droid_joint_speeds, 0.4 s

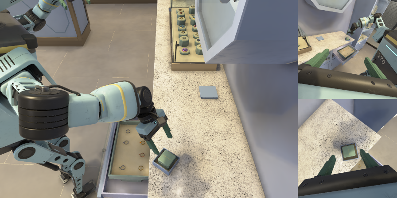R joints 26 116 -38 116 -110 62 109, 312 -639 1016, 9 -49 -87, -98 -17 -1, 75. L joints 80 36 -29 99 -59 82 -33, 448 110 1278, -13 -93 -33, -99 12 4, 110. Torso joints 485. Camera 11 -922 1688, 45 52 -72, 74 -67 -3

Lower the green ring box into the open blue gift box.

done
